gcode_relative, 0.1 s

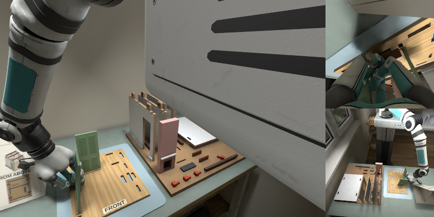R 542 309 32, 1 -37 -93, 12 -92 36, 11, tips 0 4 138, -20 7 92, 8 17 152, -7 17 152, 14 5 119. Base. Camera 58 258 469, 82 -45 -36, -46 -89 5

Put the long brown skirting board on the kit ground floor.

G91 G1 X0.0 Y0.0 Z2.0 A0.0 B0.0 C0.0 S0.0
